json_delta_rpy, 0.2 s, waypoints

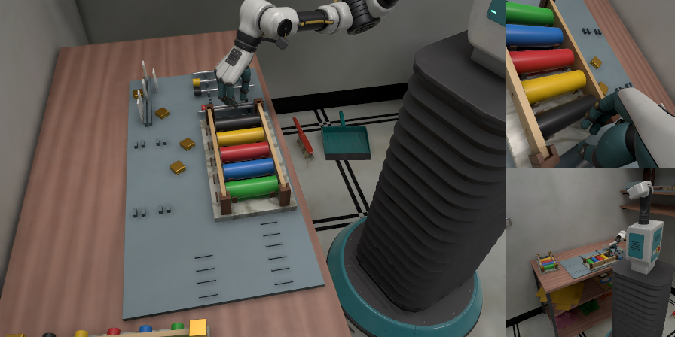R 456 -397 914, -8 -3 -100, 97 24 -8, 16, tips 15 31 124, 24 62 125, 6 62 125, -10 40 66, -22 39 60. Base. Camera 873 416 1621, -34 -59 -73, -86 50 -1

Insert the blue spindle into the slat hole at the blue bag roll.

{"arm": {"position": {"x": -1.5, "y": -13.2, "z": -8.4}, "rotation": {"roll": -0.3, "pitch": 1.5, "yaw": 16.5}, "grip": 0.14, "thumb": {"thumb_x": 0.0, "thumb_y": 1.5, "thumb_z": 0.0}, "index": {"index_x": 0.8, "index_y": -0.8, "index_z": 0.3}, "middle": {"middle_x": 0.0, "middle_y": 0.1, "middle_z": 0.0}, "ring": {"ring_x": -0.1, "ring_y": -0.2, "ring_z": -0.1}, "little": {"little_x": 0.2, "little_y": 0.1, "little_z": 0.0}}, "base": {"forward": 0.1, "left": 0.1, "turn_left": 0.0}}
